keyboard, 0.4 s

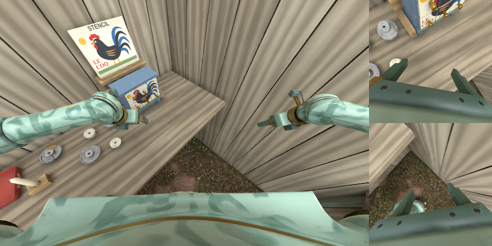R 390 466 321, -10 91 41, 97 0 24, 82. L -231 450 314, -2 91 42, 100 0 3, 110. Base. Camera 1454, 0 83 57, 100 0 0

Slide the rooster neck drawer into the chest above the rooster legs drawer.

esc
